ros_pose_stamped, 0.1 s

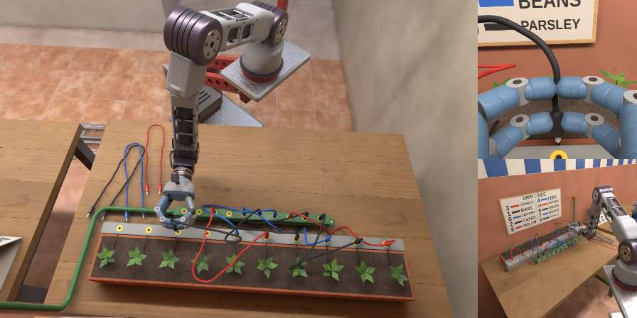R 528 -677 144, 64 -76 0, -76 -64 -1, 0, tips 19 -8 129, 18 6 129, -18 10 131, -18 -12 131. Base. Camera 810 -716 939, -33 36 -87, 72 69 1
pose: {position: {x: 0.5280, y: -0.6766, z: 0.1442}, orientation: {x: 0.639, y: -0.300, z: 0.644, w: 0.296}}
gripper: {position: 0.0000}
thumb: {thumb_x: 0.0189, thumb_y: -0.0075, thumb_z: 0.1285}
index: {index_x: 0.0184, index_y: 0.0058, index_z: 0.1294}
middle: {middle_x: -0.0184, middle_y: 0.0102, middle_z: 0.1311}
ring: {ring_x: -0.0184, ring_y: -0.0116, ring_z: 0.1313}
base: {forward: 0.0000, left: 0.0000, turn_left: 0.000}

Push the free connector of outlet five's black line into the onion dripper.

pose: {position: {x: 0.5272, y: -0.6758, z: 0.1418}, orientation: {x: 0.639, y: -0.300, z: 0.644, w: 0.296}}
thumb: {thumb_x: 0.0183, thumb_y: 0.0081, thumb_z: 0.1171}
index: {index_x: 0.0184, index_y: -0.0203, index_z: 0.1073}
middle: {middle_x: -0.0184, middle_y: -0.0208, middle_z: 0.1059}
ring: {ring_x: -0.0184, ring_y: 0.0204, ring_z: 0.1065}
